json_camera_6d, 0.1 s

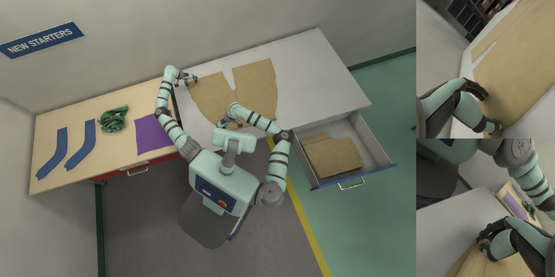R 96 -58 1284, 16 36 92, -96 28 6, 0, tips 11 38 101, 23 44 104, 4 50 105. L -118 -396 1443, 17 33 93, -91 40 2, 52, tips 12 -7 105, 18 -72 105, 3 -71 105. Base. Camera 1986, -14 -36 -92
{"right": {"position": [0.096, -0.058, 1.284], "rotation": [0.237, 0.891, -0.387, -0.958, 0.281, 0.060], "gripper": 0.000, "thumb": [0.011, 0.038, 0.101], "index": [0.023, 0.044, 0.104], "middle": [0.004, 0.050, 0.105]}, "left": {"position": [-0.118, -0.396, 1.443], "rotation": [0.366, 0.852, -0.375, -0.915, 0.403, 0.023], "gripper": 0.052, "thumb": [0.012, -0.007, 0.105], "index": [0.018, -0.072, 0.105], "middle": [0.003, -0.071, 0.105]}, "base": [0.000, 0.000, 0.000]}

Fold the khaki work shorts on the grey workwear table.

{"right": {"position": [0.097, -0.056, 1.287], "rotation": [0.238, 0.889, -0.391, -0.957, 0.283, 0.063], "gripper": 0.000, "thumb": [0.016, 0.057, 0.091], "index": [0.017, 0.031, 0.096], "middle": [0.004, 0.038, 0.100]}, "left": {"position": [-0.118, -0.396, 1.444], "rotation": [0.366, 0.851, -0.375, -0.915, 0.403, 0.022], "gripper": 0.052, "thumb": [0.012, -0.007, 0.105], "index": [0.018, -0.072, 0.105], "middle": [0.003, -0.072, 0.105]}, "base": [0.000, 0.000, 0.000]}
